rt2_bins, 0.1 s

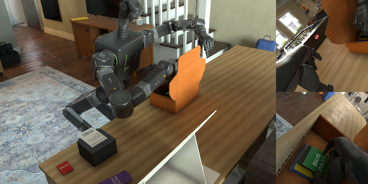R 417 -35 40, 1 1 -100, 20 98 1, 33, tips 16 14 110, 16 79 111, 6 45 63, -10 43 56, -22 42 51. L 488 263 172, 21 -26 -94, -59 74 -34, 49, tips 15 -3 125, 15 -90 125, 6 -44 74, -10 -40 66, -22 -39 59. Base. Camera 860 -1185 728, -45 76 -48, 88 48 -6

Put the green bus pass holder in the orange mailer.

0 128 128 128 128 128 128 209 128 128 128 128 128 128 128 128 128 128 128 128 128 128 128 128 128 128 128 128 128 126 128 128 128 128 128 128 128 128 128 128 128 128 128 128 128 128 128 128
